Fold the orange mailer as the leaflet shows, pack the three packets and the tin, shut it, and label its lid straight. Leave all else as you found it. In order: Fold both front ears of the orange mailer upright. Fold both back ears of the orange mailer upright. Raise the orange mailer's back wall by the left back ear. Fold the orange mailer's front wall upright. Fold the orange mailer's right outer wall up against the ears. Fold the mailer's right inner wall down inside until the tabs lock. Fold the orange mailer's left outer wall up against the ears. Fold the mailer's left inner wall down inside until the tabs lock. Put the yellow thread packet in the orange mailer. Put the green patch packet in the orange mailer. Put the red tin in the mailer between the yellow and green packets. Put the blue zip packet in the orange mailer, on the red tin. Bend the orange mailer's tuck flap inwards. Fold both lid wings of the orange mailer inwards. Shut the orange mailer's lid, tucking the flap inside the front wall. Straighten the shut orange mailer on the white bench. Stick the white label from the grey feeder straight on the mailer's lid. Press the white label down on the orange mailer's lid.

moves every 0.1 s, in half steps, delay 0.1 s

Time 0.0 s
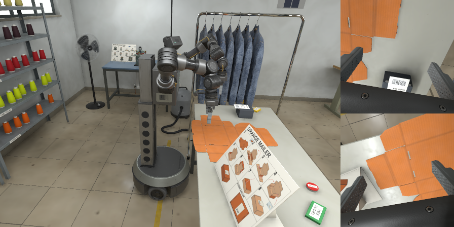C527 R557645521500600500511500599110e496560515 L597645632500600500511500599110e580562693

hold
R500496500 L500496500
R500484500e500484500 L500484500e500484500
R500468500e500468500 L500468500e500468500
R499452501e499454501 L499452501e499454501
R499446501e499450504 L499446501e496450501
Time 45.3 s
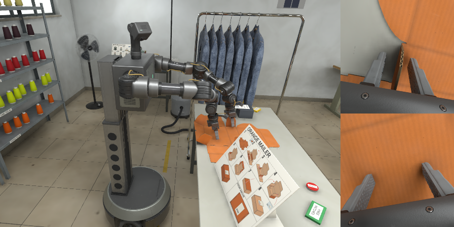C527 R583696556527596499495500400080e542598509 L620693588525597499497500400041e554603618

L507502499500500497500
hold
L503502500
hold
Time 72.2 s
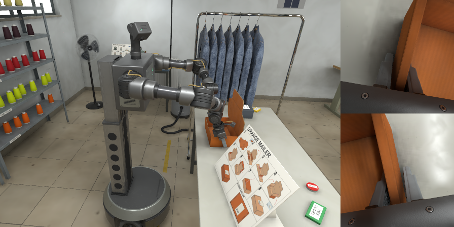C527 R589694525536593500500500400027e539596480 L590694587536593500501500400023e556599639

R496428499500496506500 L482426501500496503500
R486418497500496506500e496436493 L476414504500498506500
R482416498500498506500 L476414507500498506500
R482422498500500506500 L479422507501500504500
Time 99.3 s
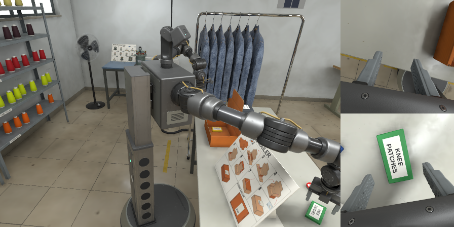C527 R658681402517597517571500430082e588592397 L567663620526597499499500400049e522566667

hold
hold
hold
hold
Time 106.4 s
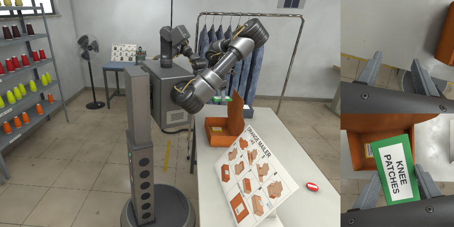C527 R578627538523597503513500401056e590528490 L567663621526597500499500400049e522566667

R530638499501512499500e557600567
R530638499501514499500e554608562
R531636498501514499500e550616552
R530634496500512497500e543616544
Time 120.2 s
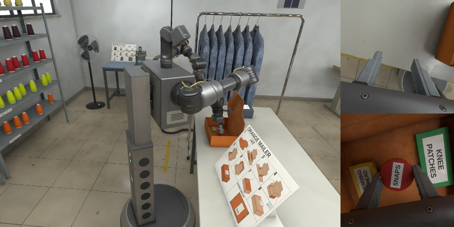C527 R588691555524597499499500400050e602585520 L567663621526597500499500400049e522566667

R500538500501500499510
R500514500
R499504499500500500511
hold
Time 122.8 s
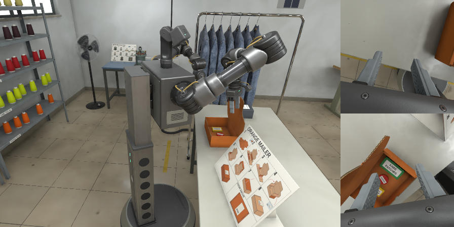C527 R597628510513599493433504426061e598534460 L568663621526597499499500400049e522566667

R589478391500540503500e482508384
R588482392500542503500e487520395
R588496395500542503500e485518416
R582514403499540501500e489516443
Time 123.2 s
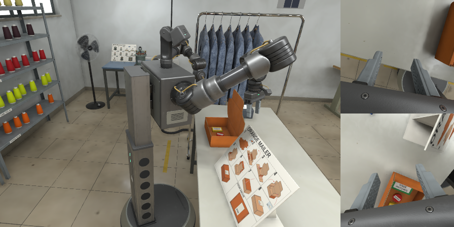C527 R614624489508599491415502447061e595537439 L567663621526597500499500400049e522566667

R579540415497540500500e505528462
R573564426497542500500e522546473
R567592437497542500500e538570482
R563610444497540500500e545582492
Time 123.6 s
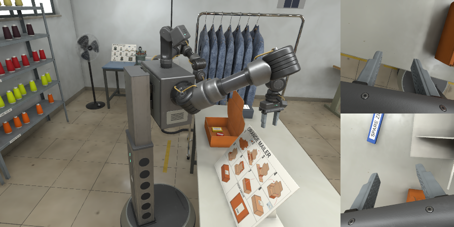C527 R628635474504599488404501473061e598545432 L567663621526597499499500400049e522566667

R561620448496540499500
R560622450496542499500
R560624450496542499500e541598502
R560624450496540499500
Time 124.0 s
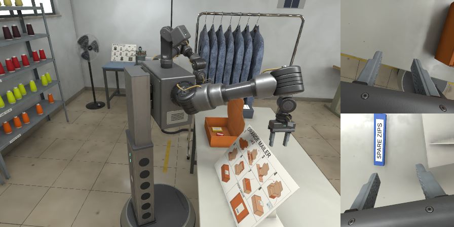C527 R640659465499599485400500501061e607563432 L567663621526597500499500400049e522566667

R560622450496540499500e534604512
R556616451496538499500e529598519
R536578468497526500500
R516534487
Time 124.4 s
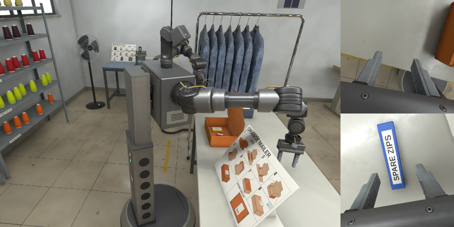C527 R650680456495598483403499525061e612580435 L568663621526597500499500400049e522566667

hold
hold
R499500501500500497500
hold
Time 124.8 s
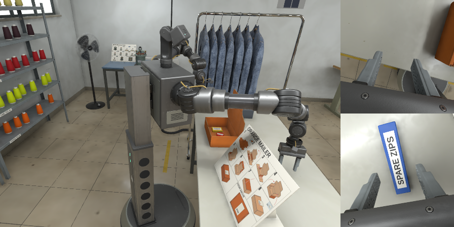C527 R650681456495598483403500525061e612581435 L567663621526597499499500400049e522566667

R501502499
hold
hold
R500528497
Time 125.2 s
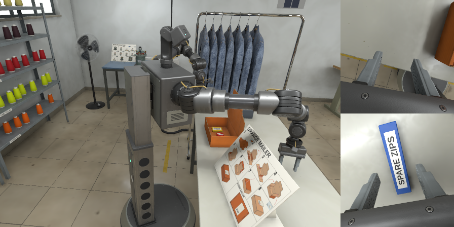C527 R650681456496599483403500525061e612581434 L567663621526597500499500400049e522566667

R499558493499500501500e506548503
R497574489e506560500
R500566489500500500491e503554497
R499546490e500538494
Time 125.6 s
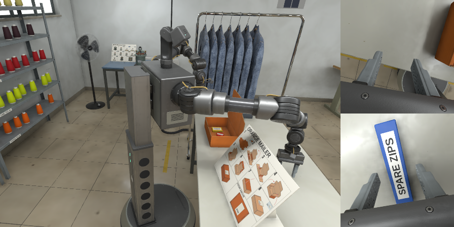C527 R650691454495598483403500525061e613588435 L568663621526597500499500400049e522567667

R497528494
R499512499
R500504500
hold
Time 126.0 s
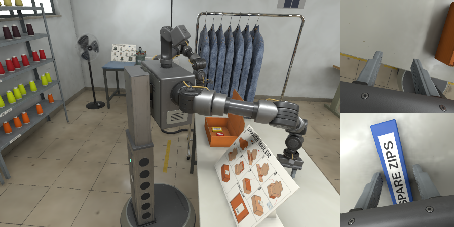C527 R650697453495598483403500525052e613594435 L567663621526597500499500400049e522566667

R500498500500500500491
hold
R500500500500500500490
R500500500
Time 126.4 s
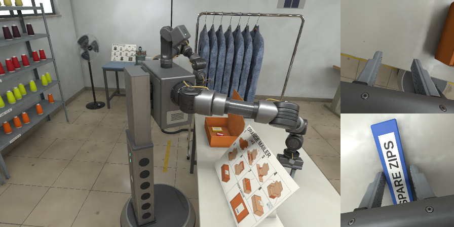C527 R650697453495598483403500525035e613593435 L567663621526597500499500400049e522566667

R500500500500500500490
R500500500500500500490
R500500500500500500490
hold
R500498500
R500488500
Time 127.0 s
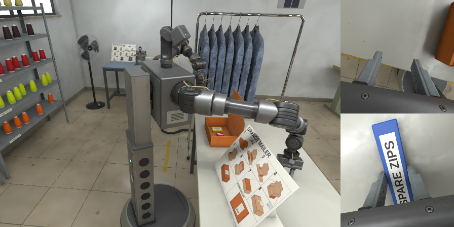C527 R650697453495598483403500525034e613593435 L567663621526597500499500400049e522566667

R500476500
R499468501
R497470500
R499480499
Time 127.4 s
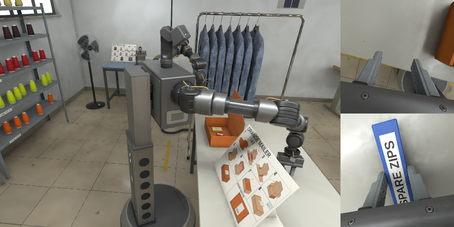C527 R650692453496598483403500525034e612590433 L567663621526597500499500400049e522566667

hold
hold
hold
R478454524500498500500
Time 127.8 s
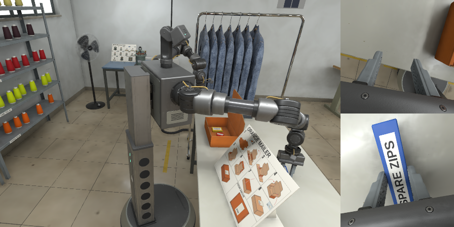C527 R650690453495598483403500525034e612590433 L568663621526597500499500400049e522566667

R457410545500496500500
R444382557500494500500e489420494
R440380556499494501500e487404507
R441382557499494501500e484392518
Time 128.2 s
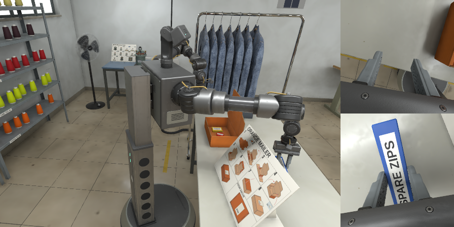C527 R643677460496599483403500523034e611581431 L568663621526597500499500400049e522566667

R441382557e480392522
R441382554500496503500e474396525
R441382554500496503500e469398528
R440380556500494503500e464398532
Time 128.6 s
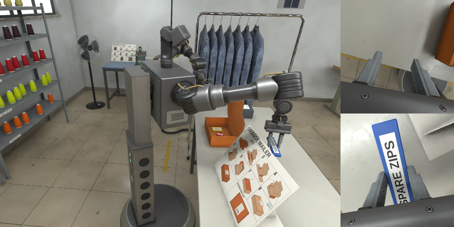C527 R631651472497598483402500519034e605556436 L568663621526597500499500400049e522567667

R438384557500494500500e457396536
R436394560500494500500e454404539
R429410561e457420539
R419432565500496503500e467442541
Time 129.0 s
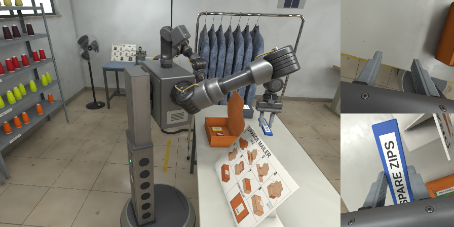C527 R619629484498598483401501515034e597537443 L567663621526597499499500400049e522566667

R407452571500494503500e475454544
R397476575500494503500e485466554
R391494581500494503500e494474565
R397514584e502486579
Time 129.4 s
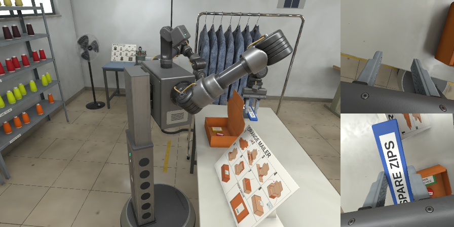C527 R600621497499598482401501512034e593529453 L567663621526597500499500400049e522566667

R413528585501496501500e510502593
R432548588501494501500e527524605
R454566590501494501500e532542616
R476586593501494501500e532558622
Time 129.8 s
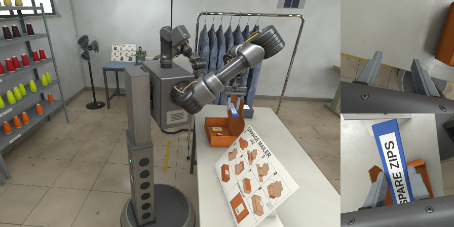C527 R584627514499598482400501508034e597532474 L567663621526597500499500400049e522566667

R493598596e528570623
R502606596501496501500e523580621
R503606595500494500500
R504608593501494499500
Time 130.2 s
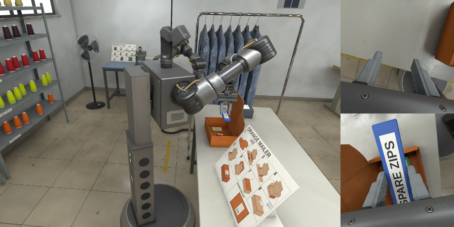C527 R583647532498598481400500506034e601547498 L567663621526597500499500400049e522566667

R504606593501494499500
R505602585503496500500
R503598572503496500500e488578576
R502598551
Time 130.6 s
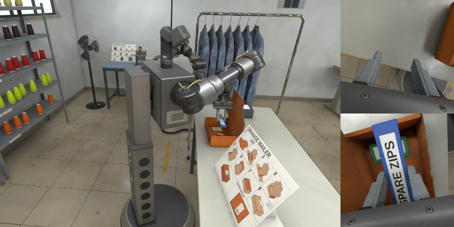C527 R584664548499598481400499502034e601561512 L567663621526597500499500400049e522566667

R500598528
R500596511501498499500e508594523
R500588503e511586509
R500562500
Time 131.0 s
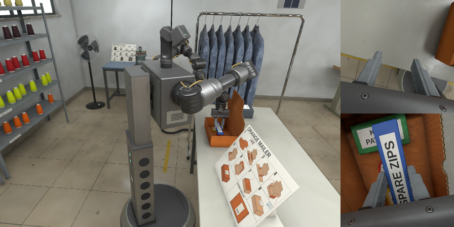C527 R584686555499598482400500501034e600581522 L567663621526597500499500400049e522566667

R500536500501500499510
R500514500
hold
hold
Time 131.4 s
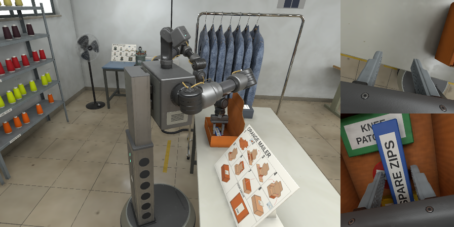C527 R584693555500598482400500501044e600585522 L567663621526597500499500400049e522567667

hold
hold
hold
hold
R500474500 L493498490500500503500
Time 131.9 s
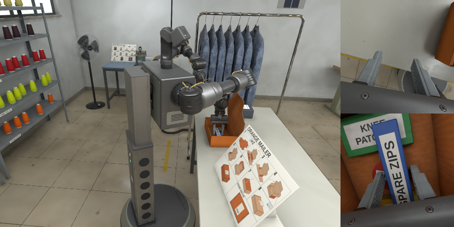C527 R584693555500598482400500501044e601585522 L567663621526597500499500400049e522567667

R500448500 L487496484501498507500
R500420500 L485494479501498510500
R499412499500496500500 L483494477501500510500
R494414503500484500500 L483494477500500511500
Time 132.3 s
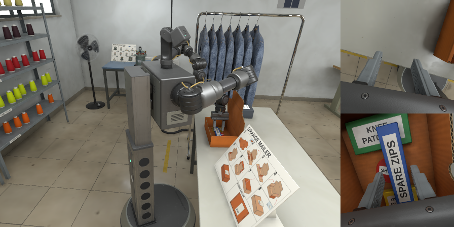C527 R584682555500598483400500500044e601575520 L565662618521598500499500400049e525564664

R489428506499468501504e482432501 L483494480500500511500
R486440508499450501500 L483494480500500511500
R481448510500438500505 L482494479501500510500
R479454510500432500500 L483496477501500510500
